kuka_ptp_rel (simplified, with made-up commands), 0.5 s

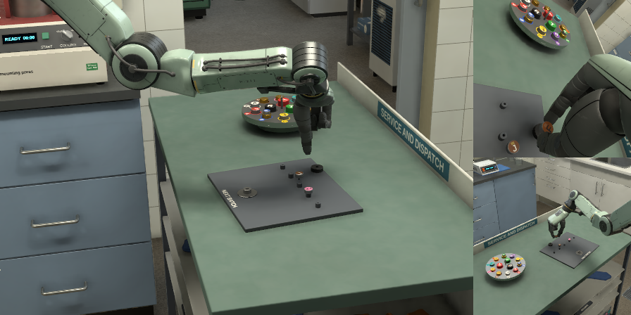R joints 26 36 61 40 -93 -84, 678 -139 972, 3 4 -100, 48 88 5, 4, tips 19 38 148, 22 70 150, 8 52 80, -13 49 71. Torso joints 788. Base. Camera 75 -1654 1640, 25 88 -39, 96 -29 -3

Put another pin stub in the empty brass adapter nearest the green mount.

PTP_REL {A1 -11.59, A2 -2.93, A3 7.51, A4 -3.93, A5 9.13, A6 19.00}
GRIP(0.0)
SET_thumb({thumb_x 0.9, thumb_y 0.0, thumb_z 0.6})
SET_middle({middle_x 0.1, middle_y 0.6, middle_z -2.4})
SET_ring({ring_x 0.0, ring_y 0.8, ring_z -2.4})
